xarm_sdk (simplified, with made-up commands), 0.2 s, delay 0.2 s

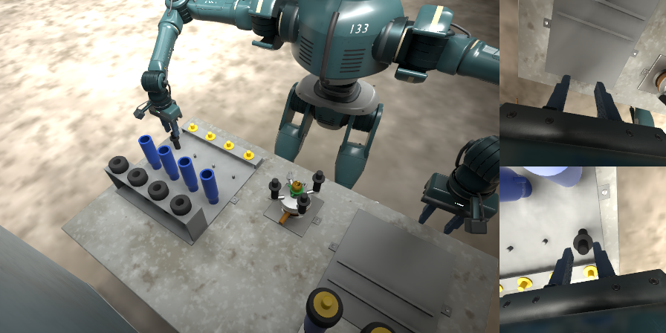R 345 -464 820, -2 0 -100, -9 -100 0, 32. L 416 367 950, 1 0 -100, -4 -100 0, 40. Base. Camera 868 186 1537, -54 -34 -77, -48 88 -5
right.set_servo_cartesian([345.5, -464.5, 819.6, 179.7, 0.9, -5.0])
right.set_gripper_position(249)
left.set_servo_cartesian([416.2, 366.6, 949.7, -180.0, -0.7, -2.0])
left.set_gripper_position(308)
base.move(0.0, 0.0, 0.0)

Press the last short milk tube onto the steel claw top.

right.set_servo_cartesian([345.0, -465.4, 797.5, 179.6, 0.7, -5.0])
right.set_gripper_position(210)
left.set_servo_cartesian([416.1, 366.7, 949.8, -180.0, -0.7, -2.0])
base.move(-0.1, 0.0, 0.0)
